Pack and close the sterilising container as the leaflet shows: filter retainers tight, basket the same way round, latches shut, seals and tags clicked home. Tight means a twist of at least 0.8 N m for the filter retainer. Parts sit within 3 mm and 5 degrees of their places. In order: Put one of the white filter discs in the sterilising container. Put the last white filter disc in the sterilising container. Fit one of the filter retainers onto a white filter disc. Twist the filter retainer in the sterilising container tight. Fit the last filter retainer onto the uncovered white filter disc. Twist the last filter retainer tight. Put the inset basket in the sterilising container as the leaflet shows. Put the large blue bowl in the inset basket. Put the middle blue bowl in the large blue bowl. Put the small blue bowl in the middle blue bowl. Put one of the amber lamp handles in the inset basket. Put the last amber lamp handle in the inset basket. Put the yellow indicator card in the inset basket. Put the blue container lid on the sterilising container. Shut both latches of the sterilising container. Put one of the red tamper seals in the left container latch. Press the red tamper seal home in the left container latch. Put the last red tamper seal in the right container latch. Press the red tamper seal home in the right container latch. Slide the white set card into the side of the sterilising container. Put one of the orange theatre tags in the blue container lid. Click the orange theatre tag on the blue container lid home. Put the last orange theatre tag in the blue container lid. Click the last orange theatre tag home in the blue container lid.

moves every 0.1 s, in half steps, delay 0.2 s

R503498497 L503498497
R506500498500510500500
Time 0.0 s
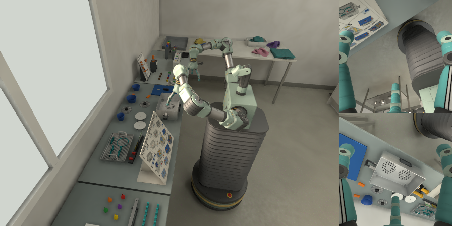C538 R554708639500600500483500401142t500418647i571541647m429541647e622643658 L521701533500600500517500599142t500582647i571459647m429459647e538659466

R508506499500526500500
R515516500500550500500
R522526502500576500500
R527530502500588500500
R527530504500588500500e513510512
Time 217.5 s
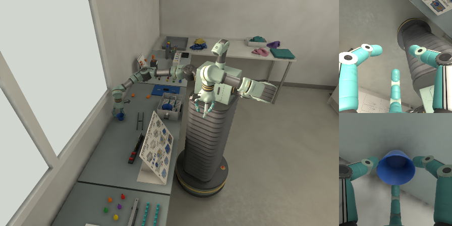C538 R398774584496600500498500400066t500459646i536521646m465520647e458689617 L553670466500600500417500556054t500535646i530483646m470483646e620628454

R504494501
R504480501
R504460501
R504438501
R504424501
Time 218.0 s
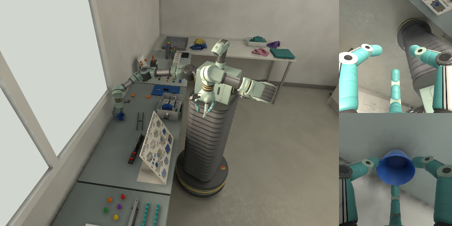C538 R398773584496600500498500400064t500460646i535520646m466519646e458689618 L553670466500600500417500556054t500535646i530483646m470483646e620628454

R503426500
R503438500
R503460500
hold
hold
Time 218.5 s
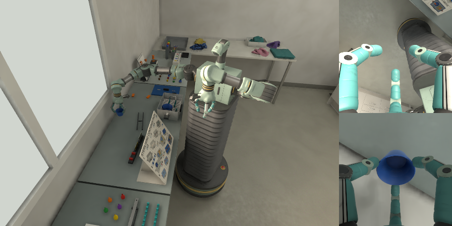C538 R398760584496600500498500400064t500460646i535520646m466519646e458683622 L553670466500600500417500556054t500535646i530483646m470483646e620628454

hold
R520486488500490500500
R538474472501480501500
R562456452503468500500
R580444433503458500500
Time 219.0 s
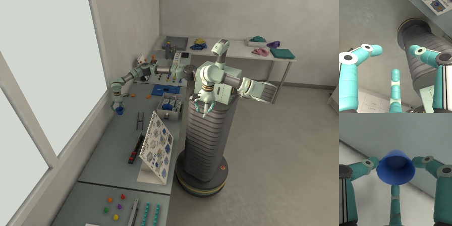C538 R399757583496600500501500400064t500460646i535520646m466519646e458682623 L552670466500600500417500556054t500535646i530483646m470483646e620628454

R593436423501450499500
R598432417501446499500m511495498e496480496
R600432418501444499500
R600430418501444499500
R603432418501444499500
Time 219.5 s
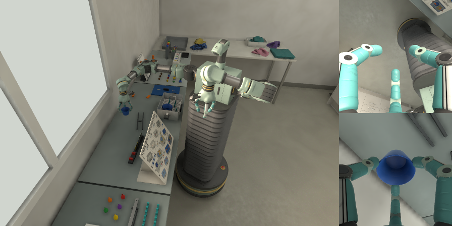C538 R417745568496600500534502406064t500460646i535520646m466520646e460678626 L553670466500600500417500556054t500535646i530483646m470483646e620628454

R601430417501446499500
R601432417503446497500
R601432417503446497500
R601432417501444499500
R600432418501446499500e484472418
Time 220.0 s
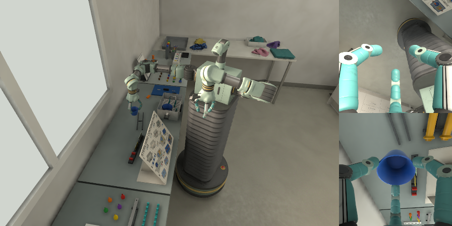C538 R438731550497600500569502428064t500460646i535520646m466520646e457675620 L553670466500600500417500556054t500535646i530483646m470483646e620628454

R593436423501450499500e487466418
R583442433501454499500
R565456449501464499500
R547466465499476499500
R528480480499486499500
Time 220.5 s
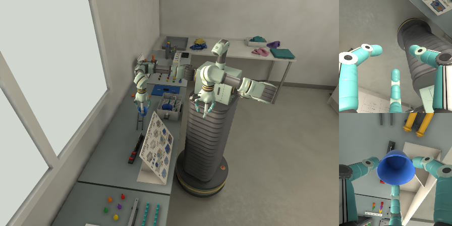C538 R458718533497600501591503459064t500460646i535520646m466520646e454670604 L553670466500600500417500556054t500535646i530483646m470483646e620629454

hold
hold
hold
hold
B497498496
B486494484
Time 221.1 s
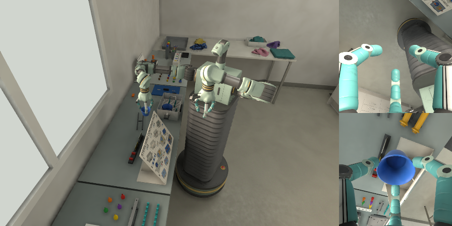C538 R462715529498600500595502468064t500460646i535520646m466520646e454667598 L553670466500600500417500556054t500535646i530483646m470483646e620628454

B472488468
R504494517 B459483454
B451480445
B447479440
B449480442
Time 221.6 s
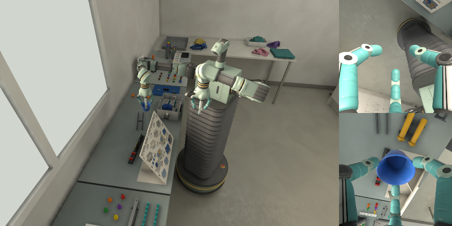C538 R462715550498600501591502459064t500460646i535520646m466520646e459667622 L546671479500600501422499563054t500535646i530483646m470483646e613628464

B456482450
B468487463
B482493478
B493496489
B492490485
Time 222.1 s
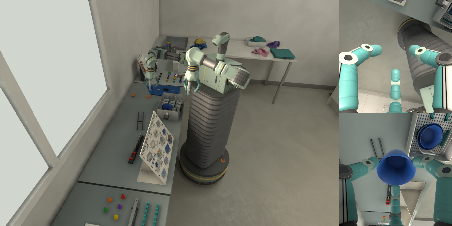C538 R468714606498600500582501442064t500460646i535520646m466520646e478667672 L537670521500600499436501577054t500535646i530483646m470483646e598629488

B483478470
B473467454
B467460444
B463457439
B464458441
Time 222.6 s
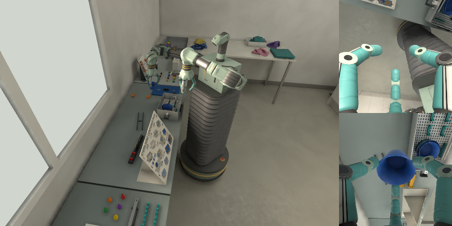C538 R468715626498600502576503435064t500460646i535520646m466520646e486667698 L529672533500600502443499582054t500535646i530483646m470483646e587628502

B469464449
B478473462
B488485478
hold
hold
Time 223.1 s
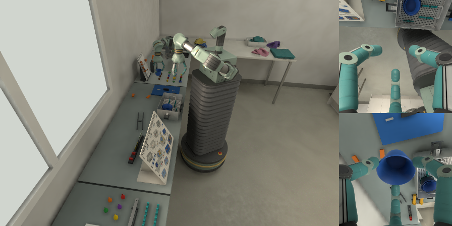C538 R478715686498600500561501421064t500460646i535520646m466520646e507667745 L520670584500600499461501592054t500535646i530483646m470483646e569629534

hold
hold
hold
hold
hold
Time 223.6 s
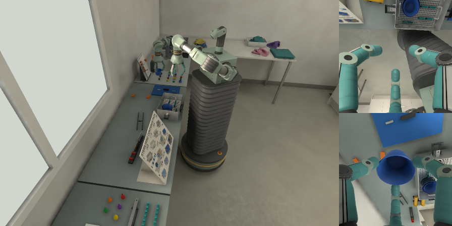C538 R478715685499600502560502420064t500460646i535520646m466520646e510667748 L518671582500600501462500593054t500535646i530483646m470483646e568629536

hold
hold
hold
hold
hold
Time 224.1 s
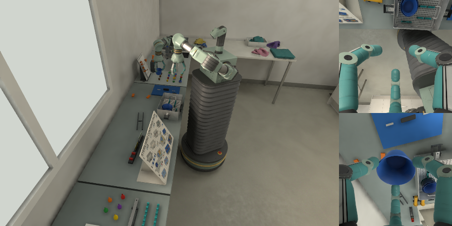C538 R478715687498600501560502420064t500460646i535520646m466520646e510667749 L518670584500600500462500593054t500535646i530483646m470483646e568629536

R512504480500490500500 L521506483500494500500
R516514452500478500500 L542520458500488500500
R527528411500462500500 L565536426500478500500
R534538382500450500500 L584546403500472500500
R541544365500442498500 L595554393500468500500
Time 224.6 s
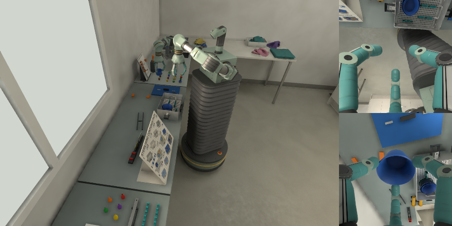C538 R479716684499600501564502423064t500460646i535520646m466520646e508668747 L521672582500600500460500592054t500535646i530483646m470483646e570630533

R544546361500440498500 L602556392500466500500
R544548363500438500500 L603556394500466500500
R543548365500438500500i489495498 L601554396500466500500
R543548365498438500500 L601554396500468500500
R542548363498438500500 L601556396500468500500
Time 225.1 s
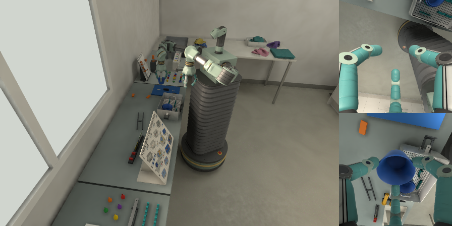C538 R487726656499600501590501456064t500460646i535520646m466520646e497672726 L540683559500600500440500580054t500535646i530483646m470483646e591641514

R542548361498438500500 L599556393500466500500
R542548363498438500500 L599556395498466498500
R540544373498440500500 L596552399498468498500
R536540386498446500500 L589548410498472500500
R527530413498458500500 L571536429498476500500
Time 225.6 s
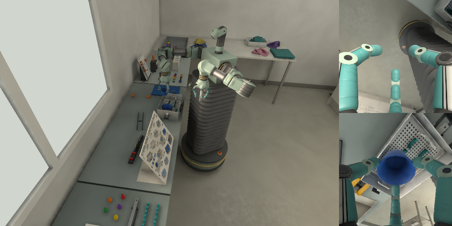C538 R496737626499600501600501502064t500460646i535521646m466520647e491677696 L562696536499600501421499562054t500535646i530483646m470483646e622655504

R518520440498472500500 L551524452498484500500
R509510469500484500500 L526512476
L511504494500496500500
hold
hold
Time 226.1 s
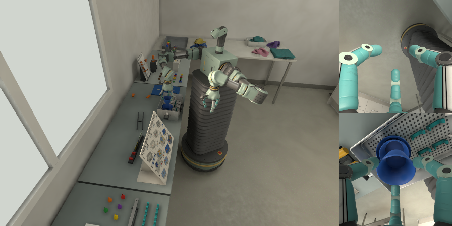C538 R501744607500600500595500531064t500460646i535521646m466520647e492680677 L576704520500600500413500549054t500535646i530483646m470483646e641666504

hold
hold
hold
R501498504 L501496504
R501498506 L499494506
